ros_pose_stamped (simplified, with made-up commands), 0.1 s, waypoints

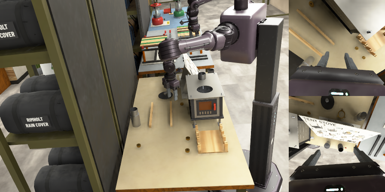R 491 -299 390, 0 0 -100, 74 -67 0, 110. L 370 270 227, -1 -1 -100, -94 34 0, 51. Base. Camera -421 1506 1061, 55 -68 -48, -81 -57 -14
right_pose: {position: {x: 0.4908, y: -0.2995, z: 0.3900}, orientation: {x: -0.913, y: -0.408, z: 0.001, w: 0.000}}
right_gripper: {position: 0.1100}
left_pose: {position: {x: 0.3696, y: 0.2697, z: 0.2265}, orientation: {x: 0.576, y: -0.817, z: 0.001, w: 0.005}}
left_gripper: {position: 0.0505}
base: {forward: 0.0000, left: 0.0000, turn_left: 0.000}

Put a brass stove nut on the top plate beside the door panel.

right_pose: {position: {x: 0.4910, y: -0.2997, z: 0.3900}, orientation: {x: -0.913, y: -0.408, z: -0.001, w: 0.000}}
left_pose: {position: {x: 0.4001, y: 0.3514, z: 0.1971}, orientation: {x: 0.663, y: -0.748, z: 0.000, w: 0.003}}
base: {forward: -0.0001, left: -0.0003, turn_left: 0.000}
